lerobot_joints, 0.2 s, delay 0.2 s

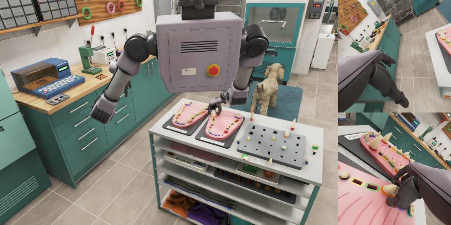R joints 20 1 61 37 -64 -71, 520 -189 52, 1 0 -100, 52 86 1, 26, tips 15 17 124, 23 74 125, 5 43 71, -11 41 61, -27 39 55. L joints -6 35 124 25 -76 19, 445 380 297, 0 0 -100, -100 0 0, 96, tips 15 12 123, 26 -105 124, 5 -106 125, -16 -106 122, -40 -102 103. Torso joints 702. Base. Camera -872 98 922, 85 2 -52, -1 -100 -5
{"right_j1.pos": 19.6, "right_j2.pos": 1.4, "right_j3.pos": 61.2, "right_j4.pos": 36.7, "right_j5.pos": -64.3, "right_j6.pos": -70.5, "right_grip.pos": 27, "right_thumb_x.pos": 15.3, "right_thumb_y.pos": 17.4, "right_thumb_z.pos": 124.3, "right_index_x.pos": 22.9, "right_index_y.pos": 74.1, "right_index_z.pos": 125.1, "right_middle_x.pos": 5.0, "right_middle_y.pos": 42.8, "right_middle_z.pos": 71.1, "right_ring_x.pos": -11.5, "right_ring_y.pos": 41.0, "right_ring_z.pos": 61.4, "right_little_x.pos": -27.5, "right_little_y.pos": 39.2, "right_little_z.pos": 55.2, "left_j1.pos": -6.4, "left_j2.pos": 35.0, "left_j3.pos": 123.8, "left_j4.pos": 25.4, "left_j5.pos": -76.1, "left_j6.pos": 19.2, "left_grip.pos": 100, "left_thumb_x.pos": 15.0, "left_thumb_y.pos": 12.0, "left_thumb_z.pos": 123.1, "left_index_x.pos": 25.9, "left_index_y.pos": -105.4, "left_index_z.pos": 124.4, "left_middle_x.pos": 5.0, "left_middle_y.pos": -106.2, "left_middle_z.pos": 125.3, "left_ring_x.pos": -16.1, "left_ring_y.pos": -106.3, "left_ring_z.pos": 121.7, "left_little_x.pos": -39.7, "left_little_y.pos": -102.0, "left_little_z.pos": 103.2, "t1.pos": 702.4, "forward.pos": 0.0, "left.pos": 0.0, "turn_left.pos": 0.0}

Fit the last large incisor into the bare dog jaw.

{"right_j1.pos": 15.1, "right_j2.pos": 2.7, "right_j3.pos": 75.6, "right_j4.pos": 36.7, "right_j5.pos": -74.3, "right_j6.pos": -66.9, "right_grip.pos": 22, "right_thumb_x.pos": 15.3, "right_thumb_y.pos": 21.5, "right_thumb_z.pos": 124.3, "right_index_x.pos": 22.9, "right_index_y.pos": 71.6, "right_index_z.pos": 125.4, "right_middle_x.pos": 5.0, "right_middle_y.pos": 43.7, "right_middle_z.pos": 74.0, "right_ring_x.pos": -11.5, "right_ring_y.pos": 40.1, "right_ring_z.pos": 65.2, "right_little_x.pos": -27.4, "right_little_y.pos": 38.1, "right_little_z.pos": 59.3, "left_j1.pos": -6.5, "left_j2.pos": 35.0, "left_j3.pos": 123.9, "left_j4.pos": 25.4, "left_j5.pos": -76.1, "left_j6.pos": 19.2, "left_grip.pos": 100, "left_thumb_x.pos": 15.0, "left_thumb_y.pos": 12.0, "left_thumb_z.pos": 123.1, "left_index_x.pos": 25.9, "left_index_y.pos": -105.4, "left_index_z.pos": 124.4, "left_middle_x.pos": 5.0, "left_middle_y.pos": -106.2, "left_middle_z.pos": 125.3, "left_ring_x.pos": -16.1, "left_ring_y.pos": -106.3, "left_ring_z.pos": 121.7, "left_little_x.pos": -39.7, "left_little_y.pos": -102.0, "left_little_z.pos": 103.2, "t1.pos": 702.3, "forward.pos": 0.0, "left.pos": 0.1, "turn_left.pos": 0.0}
